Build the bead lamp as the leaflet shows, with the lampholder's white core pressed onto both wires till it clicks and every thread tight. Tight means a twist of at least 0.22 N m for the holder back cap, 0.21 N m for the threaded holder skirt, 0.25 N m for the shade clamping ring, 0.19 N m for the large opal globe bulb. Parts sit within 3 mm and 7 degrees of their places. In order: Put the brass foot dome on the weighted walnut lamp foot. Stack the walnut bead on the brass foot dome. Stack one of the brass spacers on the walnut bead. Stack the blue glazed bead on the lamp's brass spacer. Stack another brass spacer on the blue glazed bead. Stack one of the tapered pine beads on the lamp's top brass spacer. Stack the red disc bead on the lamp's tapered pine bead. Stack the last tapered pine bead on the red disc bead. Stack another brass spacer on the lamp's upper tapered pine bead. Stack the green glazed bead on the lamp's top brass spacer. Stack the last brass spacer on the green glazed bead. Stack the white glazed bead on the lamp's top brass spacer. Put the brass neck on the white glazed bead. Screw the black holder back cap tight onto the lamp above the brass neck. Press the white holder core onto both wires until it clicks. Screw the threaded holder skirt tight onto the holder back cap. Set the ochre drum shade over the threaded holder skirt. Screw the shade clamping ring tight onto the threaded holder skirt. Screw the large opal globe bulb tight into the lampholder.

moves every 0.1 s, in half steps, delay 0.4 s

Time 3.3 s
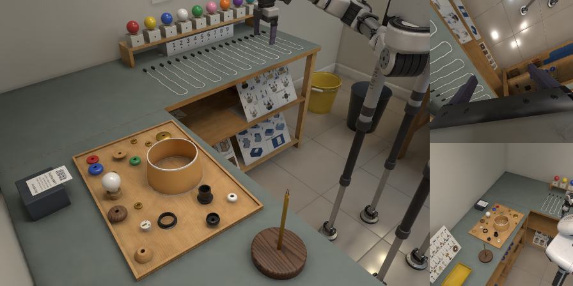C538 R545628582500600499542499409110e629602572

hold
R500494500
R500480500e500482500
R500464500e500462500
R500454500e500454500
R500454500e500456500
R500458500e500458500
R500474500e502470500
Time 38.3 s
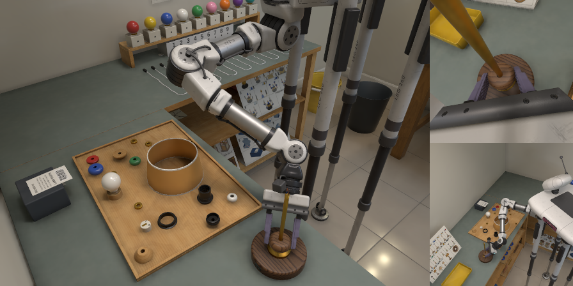C538 R534680374482570431404501526054e477596456

hold
R500500500500500500511
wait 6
R501494514504500502500
R502486536
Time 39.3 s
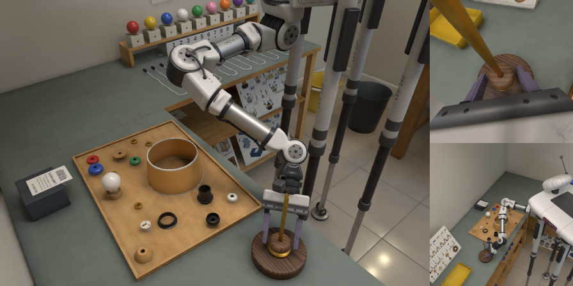C538 R535680374482570431404501526065e477596456

R489472562506498498500
R464456578510498496500e457436564
R440444585512498497500e454412586
R430442585514496499500e457406602
R426444583514496497500e467406617
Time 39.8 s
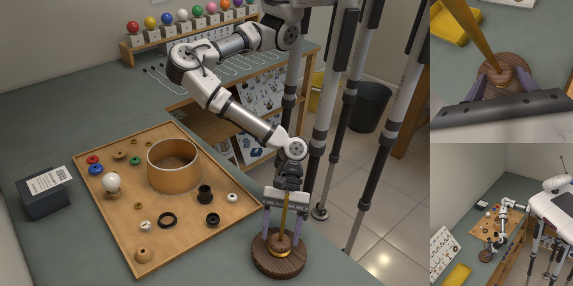C538 R535678379482571432403500526065e474594460

R422446580516496497500e470426633
R420446578516498497500e469456651
R418446576516498497500e477476657
R416450578516496497500e491488658
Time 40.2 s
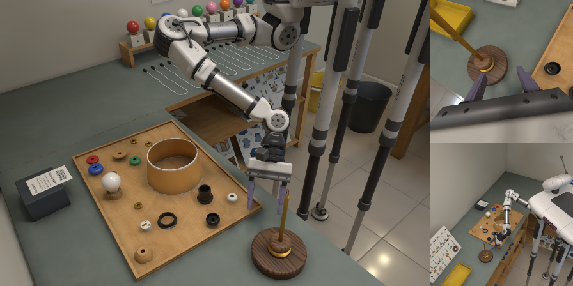C538 R522666396485577438403500524065e465575481

R414454578516496497500e503496652
R412460580516496497500e515498643
R410468582516496497500e524510629
R408478584518496497500e529508615
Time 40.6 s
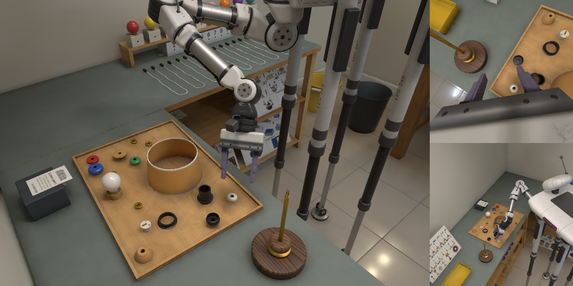C538 R505655413488584447402500522065e461568513

R408486584518496497500
R408496584518496499500
R408504584518496499500
R406514586518496497500
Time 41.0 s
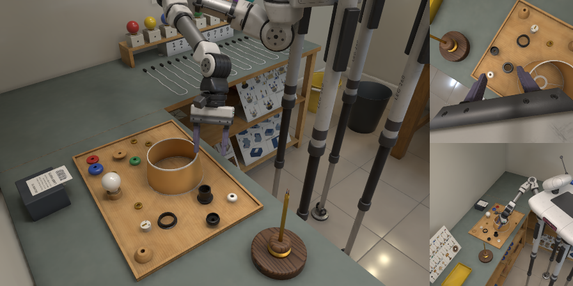C538 R487647430492590457402500519065e465569541

R408522586518496497500
R410532584518498499500
R412538582518498499500
R412544580516496499500
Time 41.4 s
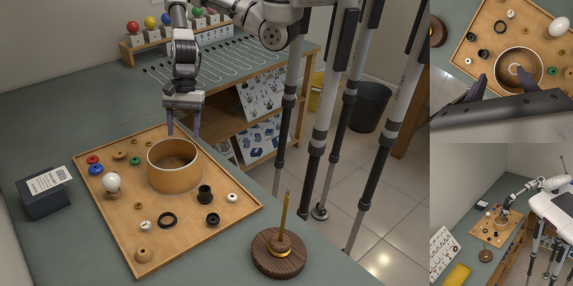C538 R470646446494594467401500516065e471568553

R414548578516496499500
R416552578516496499500
R416556576516498499500
R418560574516498499500
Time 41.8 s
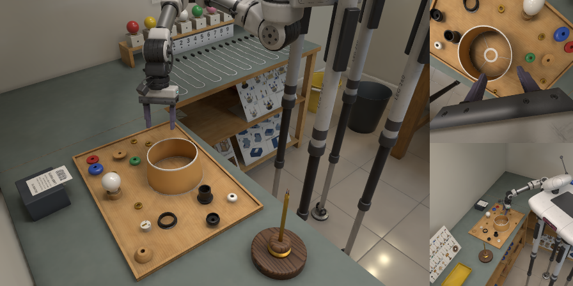C538 R449653466498598481401500514065e475572562

R423564572516496501500
R437564559514496501500
R458560538
R477550519504500502500
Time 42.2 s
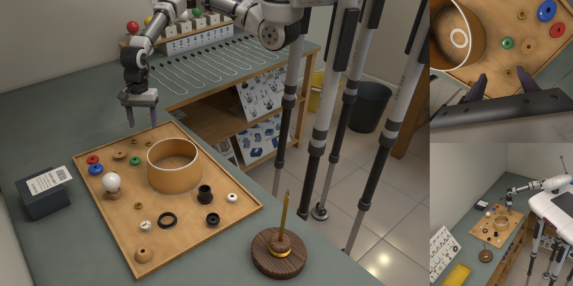C538 R431665483500600492401501511065e473578562

R492536506
R498522500
R500514498
R500508500
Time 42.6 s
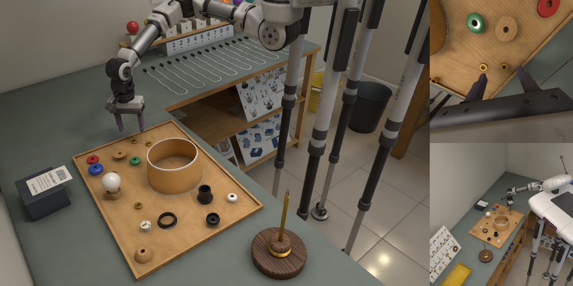C538 R420678494501600499400501509065e471585560

hold
R500500500
hold
hold
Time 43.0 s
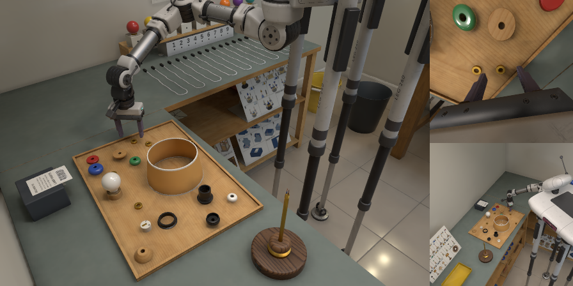C538 R419682494500600500400500509065e470587559

hold
hold
R500500500500500500473
hold
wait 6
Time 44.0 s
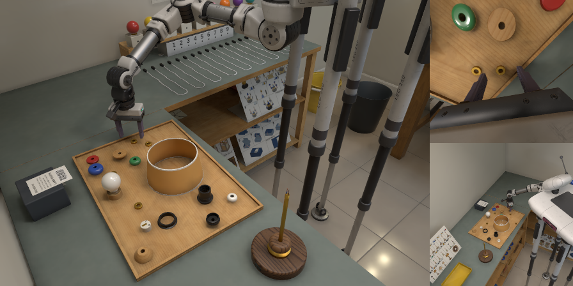C538 R419682494500600500400500509057e470587559

R500502500
R502514498
R502526498
R502530498
R502524498
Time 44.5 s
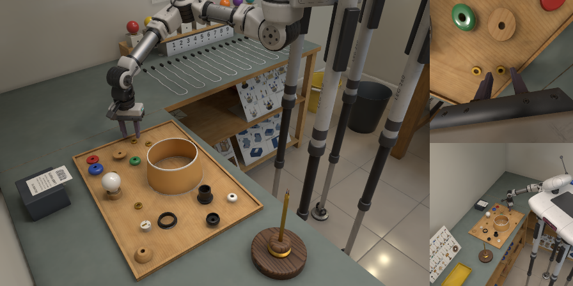C538 R419683494500600500400500509038e470587559

R502516498
R500512500
hold
hold
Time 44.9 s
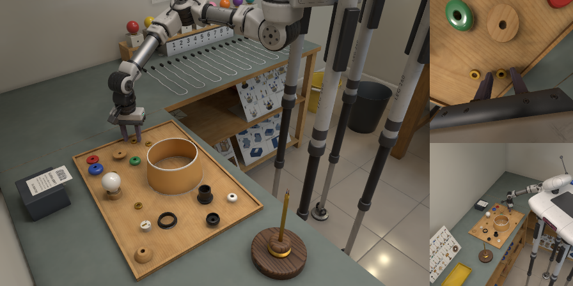C538 R419688494500600500400500509038e470590558

R500500500500500500481
hold
hold
hold
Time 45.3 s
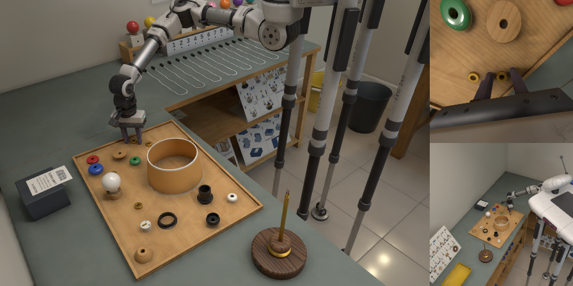C538 R419690494500600500400500509038e469591558

hold
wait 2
R500486500
R500464500500500500494
R514442491
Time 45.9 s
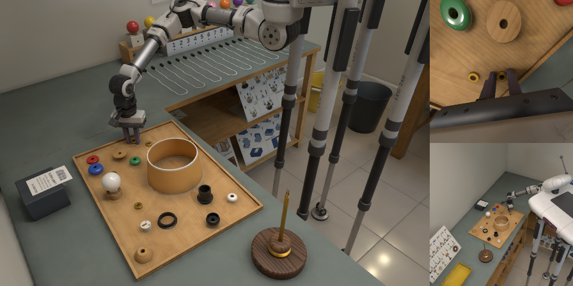C538 R419690494500600500400500509024e469591558

R537428478
R562426463
R580432450500500498500
R593442444
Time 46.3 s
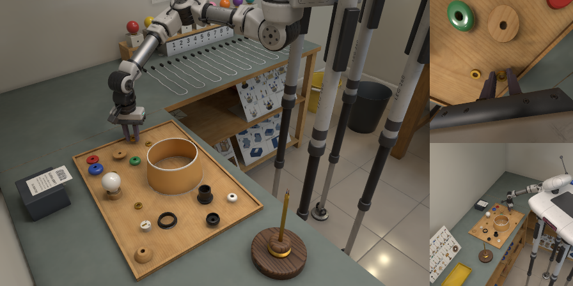C538 R420683493500600500400500509023e470587559

R597446440
R597448440
R597450440
R597452438
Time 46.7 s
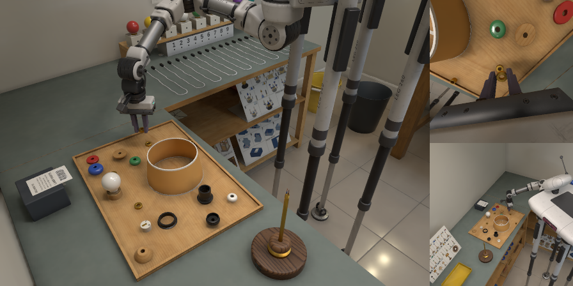C538 R434670485500600500400500509023e472578560

R595454436e488478461
R595456434e478508459
R593456432e474508451
R591458430
